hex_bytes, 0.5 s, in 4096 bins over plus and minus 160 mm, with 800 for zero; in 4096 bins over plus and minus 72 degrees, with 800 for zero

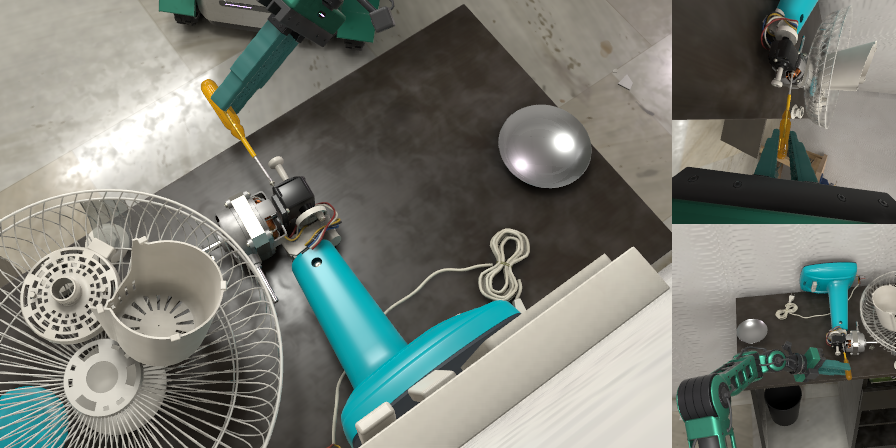R -135 819 467, -65 48 -59, -35 -88 -32, 17. Camera 901, 0 94 35, 100 0 0

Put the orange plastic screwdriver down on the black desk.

8067D87FD58F808752FFF
